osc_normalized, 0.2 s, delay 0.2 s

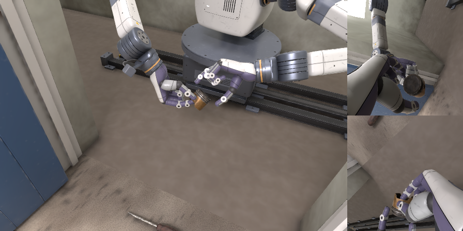R 540 159 307, -40 89 -19, 14 -15 -98, 0, tips 18 35 122, 17 52 122, 6 45 63, -10 43 56, -22 41 51. L 503 190 332, 58 -40 -71, 11 90 -42, 49, tips 15 -3 124, 15 -90 125, 7 -43 75, -10 -40 67, -21 -39 60. Base. Camera 1010 461 746, -58 -46 -67, -62 78 1

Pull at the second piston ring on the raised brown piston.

[0.000, 0.000, 0.000, 0.000, 0.000, 0.000, 1.00, 0.000, 0.000, 0.000, 0.000, 0.000, 0.000, 0.000, 0.000, 0.000, 0.000, 0.000, 0.000, 0.000, 0.000, 0.000, 0.043, -0.034, -0.053, 0.015, -0.027, 0.014, 0.48, 0.005, -0.062, -0.003, 0.003, 0.061, -0.003, 0.000, 0.000, -0.010, 0.000, 0.000, -0.013, -0.001, 0.000, -0.010, 0.000, 0.000, 0.000]
